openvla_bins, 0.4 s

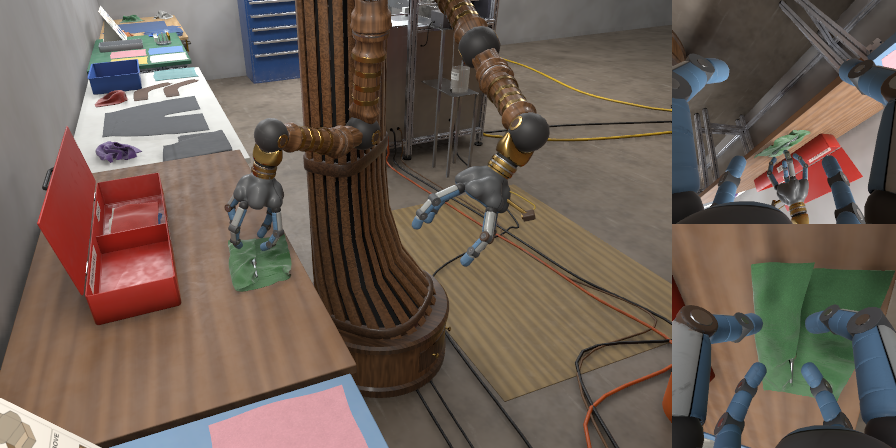R -224 34 1309, -25 87 42, 84 41 -35, 72, tips 0 -46 179, 46 0 179, 0 46 179, -46 0 179. L 253 29 1132, -54 79 29, 29 50 -82, 160, tips 0 89 179, 90 0 179, 0 -90 179, -90 0 179. Base. Camera 1599, -3 -86 -51

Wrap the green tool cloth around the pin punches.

124 126 127 132 135 115 111 128 125 128 132 128 128 128 132 128 124 128 128 128 128 128 128 128 128 208 128 128 128 128 128 128 128 128 128 128 128 128 128 128 128
